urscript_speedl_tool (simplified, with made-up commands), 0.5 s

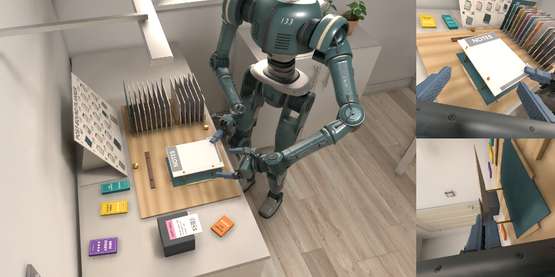R 39 1111 1059, -58 7 -81, -4 99 11, 3. L 86 1050 889, -79 46 39, 41 -7 91, 110. Base. Camera 1199, 1 72 70, 100 -2 0

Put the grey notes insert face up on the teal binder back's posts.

right: speedl(in_tool([-0.005, 0.015, 0.005, -0.13, 0.00, -0.15]), a=5)
right: rq_move(255)
left: speedl(in_tool([0.000, 0.000, 0.000, 0.00, 0.00, 0.00]), a=5)
left: rq_move(0)
set_base([0.000, 0.000, 0.000])
